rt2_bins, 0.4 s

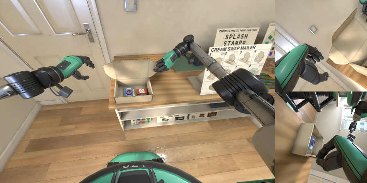R 588 -158 946, 31 66 -68, -90 43 0, 0, tips 13 36 124, 20 48 124, 5 52 125, -10 43 56, -22 42 51. L 502 206 1020, 57 -17 -81, -70 42 -58, 41, tips 15 -18 124, 21 -75 125, 4 -75 125, -12 -76 122, -27 -75 109. Base. Head -4 45. Camera 126 -6 1310, 63 -5 -78, -7 -100 1

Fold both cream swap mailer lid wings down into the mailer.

0 128 128 128 128 128 128 255 128 128 128 128 128 128 128 128 128 128 128 128 128 128 128 127 147 113 199 144 82 168 128 126 128 128 131 128 128 131 128 128 131 128 128 129 128 128 128 128 128 128
